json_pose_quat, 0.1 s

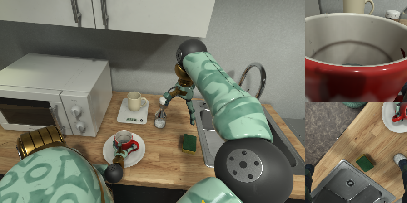R 358 -1 378, 0 0 -100, 0 100 0, 83, tips 0 -50 96, 0 49 97. L 314 220 58, 73 66 -17, 67 -74 0, 74, tips 0 39 97, 0 -46 95. Camera 47 -200 695, 56 55 -62, 74 -67 7
{"right": {"position": [0.358, -0.001, 0.378], "rotation": [0.001, 0.001, -1.000, 0.001], "gripper": 0.083, "thumb": [0.000, -0.050, 0.096], "index": [0.000, 0.049, 0.097]}, "left": {"position": [0.314, 0.220, 0.058], "rotation": [0.231, -0.715, -0.273, -0.601], "gripper": 0.074, "thumb": [0.000, 0.039, 0.097], "index": [0.000, -0.046, 0.095]}}

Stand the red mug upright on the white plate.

{"left": {"rotation": [0.231, -0.716, -0.272, -0.600], "gripper": 0.083, "thumb": [0.000, 0.047, 0.097], "index": [0.000, -0.052, 0.095]}}
